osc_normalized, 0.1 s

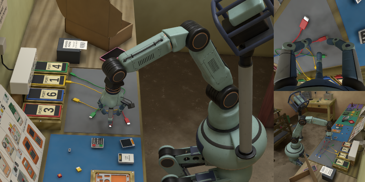R 489 163 42, -1 -13 -99, 90 43 -6, 48, tips 0 -33 147, 27 16 146, -28 16 146. Base. Camera 556 1529 1227, -9 -79 -61, -99 5 9

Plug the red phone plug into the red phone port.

[0.003, -0.001, 0.003, -0.008, -0.001, 0.007, 0.32, 0.000, 0.000, 0.000, 0.000, 0.000, 0.000, 0.000, 0.000, 0.000, 0.000, 0.000, 0.000]
